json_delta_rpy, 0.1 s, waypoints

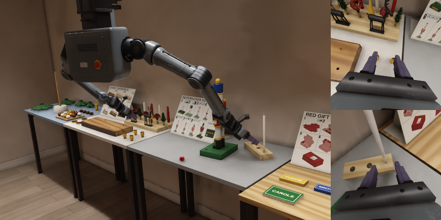R 384 -721 895, 46 -61 -64, -80 -59 0, 50. L 513 203 934, 71 -20 -68, -27 -96 0, 47. Base. Camera -1368 -1188 1532, 84 49 -23, 49 -87 -7

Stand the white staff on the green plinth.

{"right": {"position": {"x": 4.9, "y": -3.2, "z": -6.4}, "rotation": {"roll": -1.6, "pitch": -1.3, "yaw": 1.9}}, "left": {"position": {"x": 0.2, "y": -0.1, "z": -0.1}, "rotation": {"roll": 0.3, "pitch": -0.3, "yaw": -0.1}}}
